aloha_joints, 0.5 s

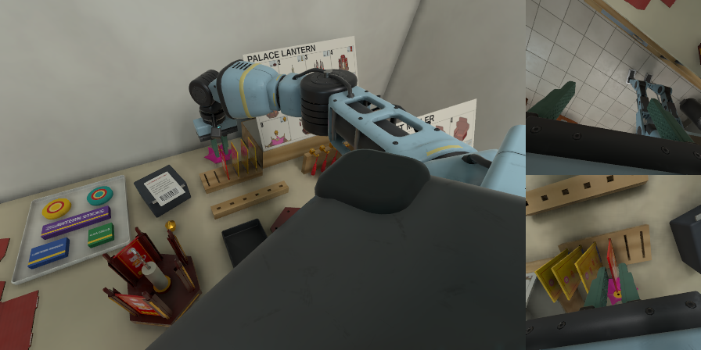R joints 99 35 -93 52 88 -80 -143, 619 -366 905, -1 -3 -100, 34 94 -3, 18. L joints 130 90 -82 132 -69 112 -134, 279 403 1147, 1 0 -100, 0 -100 0, 110. Torso joints 473. Base. Head -45 46. Camera 125 -57 1394, 49 -49 -72, -71 -71 0
[2.274, 1.569, -1.436, 2.301, -1.202, 1.958, -2.336, 1.00, 1.728, 0.619, -1.622, 0.915, 1.531, -1.405, -2.494, 0.16, 0.473, 0.000, 0.000, 0.000, -0.785, 0.809]

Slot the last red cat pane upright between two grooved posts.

[2.274, 1.570, -1.436, 2.301, -1.202, 1.958, -2.336, 1.00, 1.733, 0.617, -1.623, 0.914, 1.530, -1.415, -2.492, 0.00, 0.473, 0.000, 0.000, 0.000, -0.784, 0.809]
